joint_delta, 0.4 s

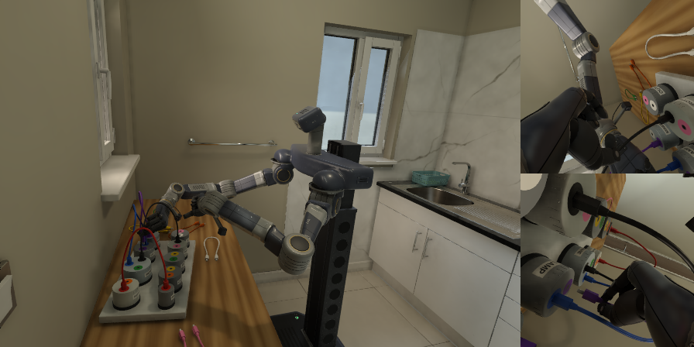R joints 15 70 -60 49 110 -44 -135, 733 22 979, 85 36 -38, -40 92 -2, 0, tips 15 38 124, 17 51 125, 7 45 63, -10 43 56, -22 42 51. L joints 42 78 -73 88 120 -51 -118, 561 16 1043, 71 -53 -47, 60 80 0, 15, tips 17 -25 107, 17 -68 108, 7 -44 74, -10 -40 66, -21 -39 59. Torso joints 518. Base. Camera 641 1100 1504, -31 -92 -26, -95 30 6

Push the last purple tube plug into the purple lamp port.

R467485585393580381309500t503525489i505476488m500500500r500500500l500500500 L500500500500500500500501t500501500i500500500m500500500r500500500l500500499 B500500500
